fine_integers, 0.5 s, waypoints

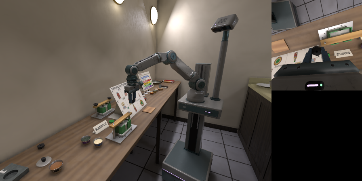R 620 -314 191, 0 0 -100, 100 -3 0, 30. Base. Camera 1305 228 516, -77 -57 -27, -59 80 -1
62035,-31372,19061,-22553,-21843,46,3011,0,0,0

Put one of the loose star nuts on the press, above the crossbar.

61960,-31387,19082,-22568,-21851,19,1717,1947,2,55
